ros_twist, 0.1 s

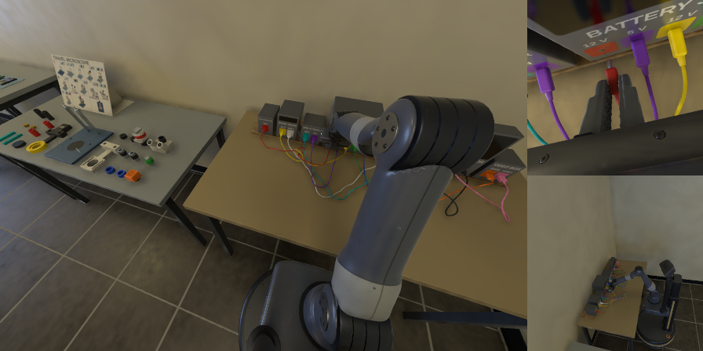R 647 76 63, 49 0 -87, 1 -100 1, 11. Base. Camera 12 177 593, 58 19 -79, 31 -95 0

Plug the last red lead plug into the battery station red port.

twist: {linear: {x: 0.031, y: 0.007, z: -0.004}, angular: {x: 0.00, y: 0.00, z: 0.00}}
gripper: {position: 0.000}
cmd_vel: {linear: {x: 0.000, y: 0.000}, angular: {z: 0.00}}
